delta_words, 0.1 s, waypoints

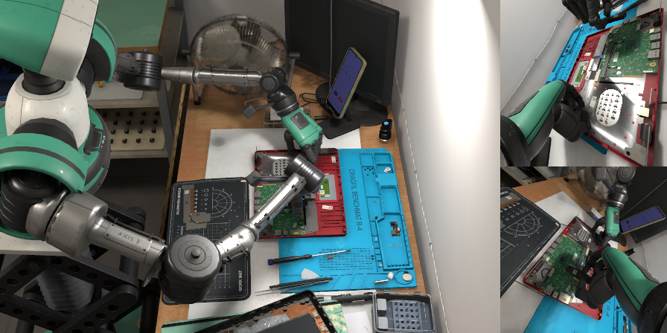R 36 1185 1141, 0 100 0, 1 0 100, 6, tips 18 32 107, 18 61 108, 6 45 62, -10 43 56, -22 41 51. L 57 1238 1339, 1 100 0, -69 1 73, 2, tips 17 -35 106, 18 -59 108, 6 -44 74, -10 -40 66, -22 -39 60. Base. Camera 1246, -4 68 73, 100 6 0

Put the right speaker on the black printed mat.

R left 33 down 1 away 18 tipleft 1 close 6t500505497i501494497m500500500r500500500l501500501 L left 1 down 5 away 1 tipaway 0 open 1t500500500i499497503m500500500r500500500l500500500 B500500500
